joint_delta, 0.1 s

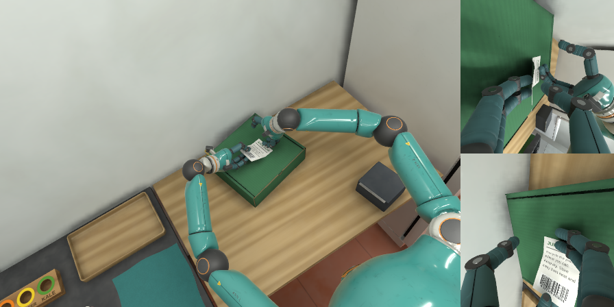R joints 117 49 -75 73 -107 66 44, 740 -89 110, 56 13 -82, -80 -15 -58, 57, tips 0 -38 146, 12 36 147, -12 37 146. L joints 98 39 -39 51 -67 70 -62, 697 5 121, 9 -86 -49, 4 -49 87, 13, tips 0 14 145, 12 -16 147, -12 -15 147. Torso joints 366. Base. Camera 53 297 1189, 52 -19 -83, -53 -83 -15

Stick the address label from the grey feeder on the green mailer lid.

R499499499500498499501502t500500500i500501500m500504500 L498507498508498499508504t500501500i500498500m500496500 B500500500
